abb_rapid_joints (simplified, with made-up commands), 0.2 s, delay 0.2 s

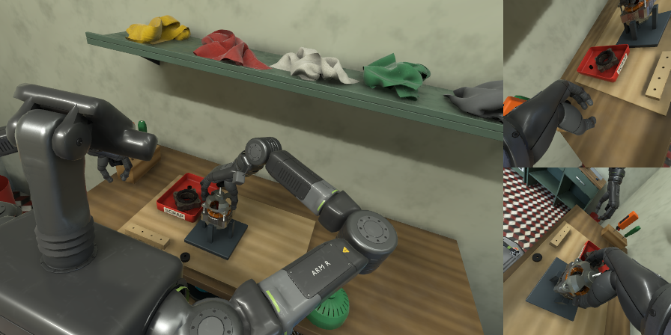R joints 105 38 -84 102 112 -65 -26, 453 -39 158, 1 -1 -100, 2 100 -1, 75, tips 16 3 125, 24 92 126, 6 93 125, -10 43 56, -22 42 51. L joints 86 85 -68 121 93 -62 1, 430 316 124, 0 0 -100, -82 57 0, 22, tips 15 -28 124, 24 -65 125, 6 -65 125, -10 -40 66, -22 -39 60. Torso joints 201. Base. Camera -126 -300 711, 79 24 -56, 36 -93 11
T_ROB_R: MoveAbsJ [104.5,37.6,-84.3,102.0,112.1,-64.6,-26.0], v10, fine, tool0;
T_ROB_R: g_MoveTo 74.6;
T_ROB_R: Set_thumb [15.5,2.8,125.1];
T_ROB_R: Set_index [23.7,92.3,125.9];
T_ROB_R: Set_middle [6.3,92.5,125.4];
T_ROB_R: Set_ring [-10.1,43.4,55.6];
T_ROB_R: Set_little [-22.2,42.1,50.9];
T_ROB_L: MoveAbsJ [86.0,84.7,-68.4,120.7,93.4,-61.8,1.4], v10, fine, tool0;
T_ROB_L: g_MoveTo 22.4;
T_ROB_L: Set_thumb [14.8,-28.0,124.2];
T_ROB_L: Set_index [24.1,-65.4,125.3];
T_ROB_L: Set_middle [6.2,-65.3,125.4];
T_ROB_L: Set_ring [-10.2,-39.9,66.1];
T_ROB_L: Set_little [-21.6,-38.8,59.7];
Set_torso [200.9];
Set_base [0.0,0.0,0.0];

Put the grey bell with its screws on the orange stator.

T_ROB_R: MoveAbsJ [103.0,37.7,-84.8,102.5,110.8,-63.4,-26.3], v40, fine, tool0;
T_ROB_R: g_MoveTo 59.7;
T_ROB_R: Set_thumb [14.7,20.8,125.1];
T_ROB_R: Set_index [22.8,84.1,126.4];
T_ROB_R: Set_middle [6.3,81.8,124.6];
T_ROB_R: Set_ring [-10.4,42.8,55.8];
T_ROB_R: Set_little [-21.6,41.7,50.9];
T_ROB_L: g_MoveTo 22.8;
T_ROB_L: Set_thumb [15.2,-27.5,123.9];
T_ROB_L: Set_index [24.3,-65.1,125.1];
T_ROB_L: Set_middle [6.3,-65.9,125.3];
T_ROB_L: Set_ring [-10.2,-40.0,66.1];
T_ROB_L: Set_little [-21.2,-39.3,59.3];
